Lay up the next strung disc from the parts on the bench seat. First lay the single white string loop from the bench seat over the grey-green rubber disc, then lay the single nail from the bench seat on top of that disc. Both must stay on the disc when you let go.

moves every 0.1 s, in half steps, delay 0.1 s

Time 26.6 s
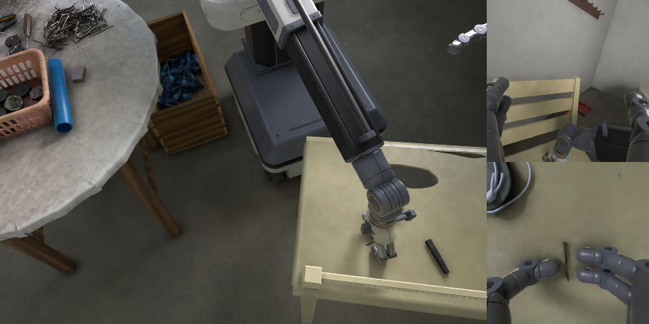C560 R555764332504599490529490405016t500484628i512516631m488516630e543694359 L590639365439503421421486560126t500575645i512426647m488426647e613637435

R500504500t500498502
hold
Rt500497503
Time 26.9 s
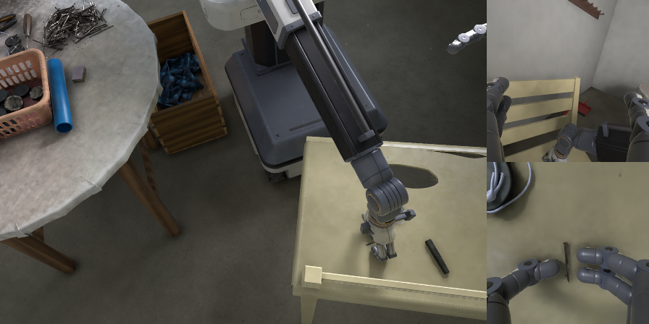C560 R555765332505599490529489405016t500484628i512517631m488517630e543694359 L590639365439503421421486560126t500575645i512426647m488426647e613637435

Rt500503502i500495500m500495500
hold
Ri500495500
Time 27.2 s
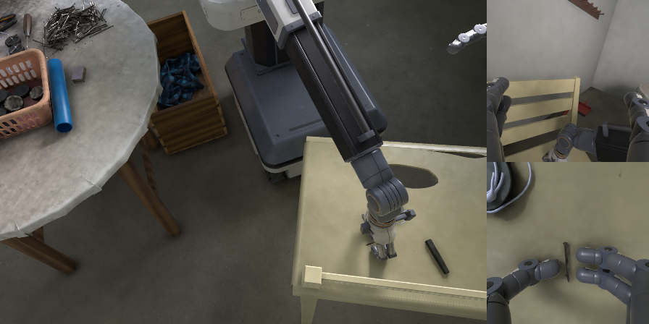C560 R556765332505599490529489405011t500486628i512514631m488513630e543694360 L590639365439503421421486560126t500575645i512426647m488426647e613637435

Rt500502502i500495500m500495500
Ri500495500m500495500
